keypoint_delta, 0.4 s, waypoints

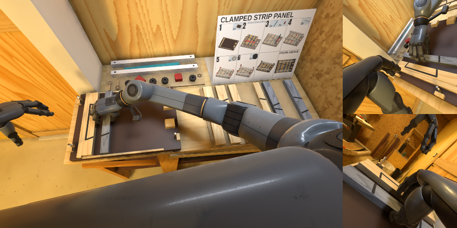R -275 619 290, -34 94 -4, -93 -34 -14, 36, tips 17 20 124, 26 73 124, 6 74 125, -15 73 121. L -443 486 201, 0 100 1, -44 1 -90, 96, tips 17 13 122, 29 -106 123, 6 -107 125, -18 -107 121. Base. Head -12 63. Camera 675, 0 89 45, 100 0 0

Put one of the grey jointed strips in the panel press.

R472501498487498499497498501t499500500i500499500r500499500 L499501500 B500500500 E499499
